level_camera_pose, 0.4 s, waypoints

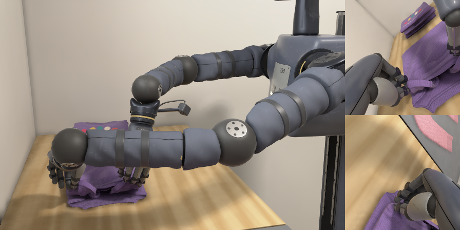R -92 377 908, -28 93 24, 13 28 -95, 0, tips 16 39 125, 22 53 126, 4 47 125, -13 47 122, -27 49 110. L -241 373 878, -17 93 33, 26 37 -89, 0, tips 15 -45 123, 23 -54 127, 4 -45 124, -13 -47 122, -27 -49 109. Base. Camera 1226, 0 23 97, 100 2 0
R477594477472593524513528405000t500500500i500500500m500500500r500500500l500500500 L440593470483593533526537411000t500500500i500500500m500500500r500500500l500500500 B500500500

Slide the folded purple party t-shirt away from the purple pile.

R477591478473593523513527405000t501519493i499489496m501496498r500501500 L440591470483593532526535410001t504473485i496523490m501506497l500499500
